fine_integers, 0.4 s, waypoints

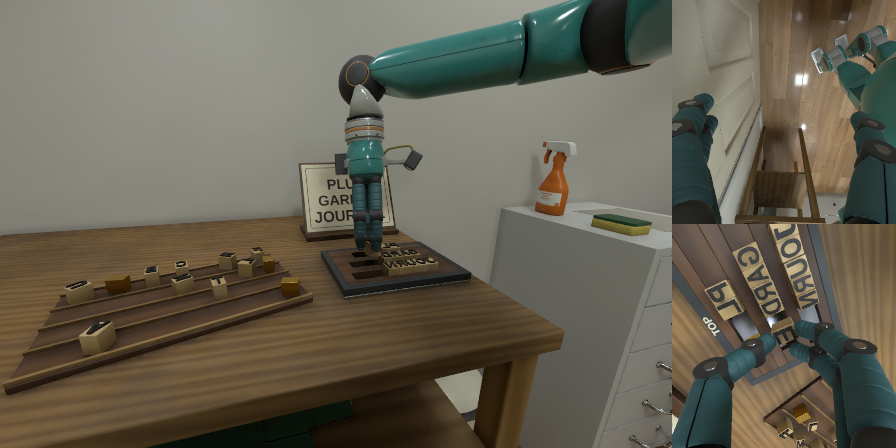R 428 -405 55, -16 10 -98, -62 76 18, 14, tips 0 -16 146, 12 18 147, -12 13 145. L 193 339 275, 1 0 -100, -50 -87 -1, 126, tips 0 75 145, 12 -74 147, -12 -74 147. Base. Head -46 16. Camera 168 -67 199, 67 -69 -27, -72 -70 0
42783,-40548,5510,10191,-28374,-2291,1377,0,-1574,14557,1152,1766,14737,-1151,1259,14548,19346,33913,27518,-30281,8135,-99,12610,0,7515,14544,1151,-7407,14654,-1151,-7407,14654,0,0,0,-7995,2762

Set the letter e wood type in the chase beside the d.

42887,-40528,4799,10010,-28202,-2363,33,0,-1195,14440,1151,1067,14437,-1151,1243,14549,19353,33909,27519,-30277,8138,-93,12610,0,7515,14544,1152,-7408,14653,-1151,-7408,14653,-5,-7,0,-7992,2762
